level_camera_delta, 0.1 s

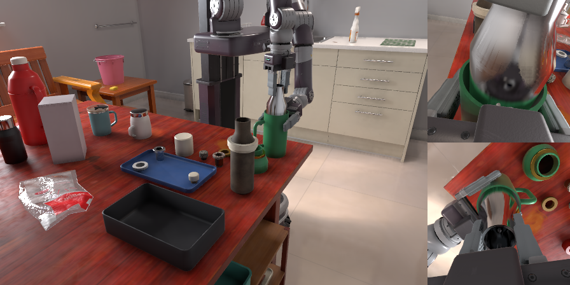R 207 278 1018, 0 100 0, -86 0 -51, 41. L 195 390 1005, -63 22 -74, -76 0 65, 87. Base. Camera 1252, -1 41 91, 100 3 0

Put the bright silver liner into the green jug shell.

R499515500500500500494 L500500500500500500486
